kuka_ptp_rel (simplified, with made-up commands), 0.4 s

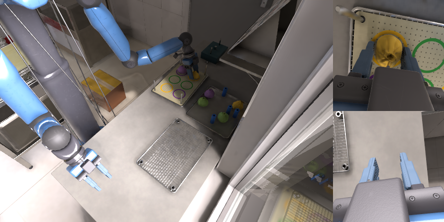R joints 7 -2 131 4 -94 -5, 500 -248 146, 57 1 -82, 0 -100 -1, 42. L joints 48 12 97 15 -96 -45, 438 534 36, 34 0 -94, 0 -100 0, 51. Torso joints 736. Base. Camera 821 -302 848, -35 50 -79, 82 57 -1

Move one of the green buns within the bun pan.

L: GRIP(67.8)
